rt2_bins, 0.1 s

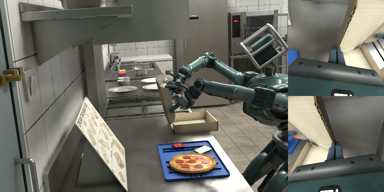R 573 -97 134, 63 47 -62, 52 -85 -10, 2. L 569 139 135, 64 -46 -62, -52 -85 9, 2. Base. Camera 768 1796 575, -4 -98 -21, -100 5 -7

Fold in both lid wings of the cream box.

0 137 137 127 129 133 128 255 137 138 127 128 133 128 255 128 128 128
